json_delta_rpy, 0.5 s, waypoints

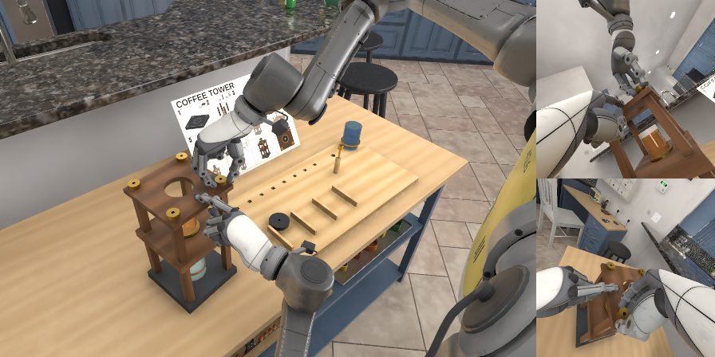R 592 18 323, 1 0 -100, 71 70 0, 20, tips 16 33 134, 26 67 135, 7 69 135, -10 43 71. L 568 89 251, 87 6 -49, -49 -4 -87, 0, tips 27 -85 102, 31 -119 131, 5 -44 70, -11 -40 63. Base. Camera 186 463 836, 42 -64 -65, -83 -56 2

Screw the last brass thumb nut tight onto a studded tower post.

{"right": {"position": {"x": 0.6, "y": 0.2, "z": 0.5}, "rotation": {"roll": 0.2, "pitch": 0.5, "yaw": -35.4}, "grip": 0.00, "thumb": {"thumb_x": 4.1, "thumb_y": 37.1, "thumb_z": -16.3}, "index": {"index_x": -3.3, "index_y": -18.9, "index_z": -6.8}, "middle": {"middle_x": -1.0, "middle_y": -17.4, "middle_z": -7.8}, "ring": {"ring_x": 0.0, "ring_y": 0.1, "ring_z": -5.8}}, "left": {"position": {"x": 0.6, "y": 0.0, "z": -5.1}, "rotation": {"roll": 0.4, "pitch": 1.0, "yaw": 0.0}, "thumb": {"thumb_x": 0.3, "thumb_y": 0.0, "thumb_z": -0.2}, "index": {"index_x": -1.6, "index_y": 18.6, "index_z": 4.3}, "middle": {"middle_x": 0.1, "middle_y": 0.3, "middle_z": -1.1}, "ring": {"ring_x": 0.0, "ring_y": -0.1, "ring_z": 0.4}}, "base": {"forward": -0.1, "left": 0.0, "turn_left": 0.0}}
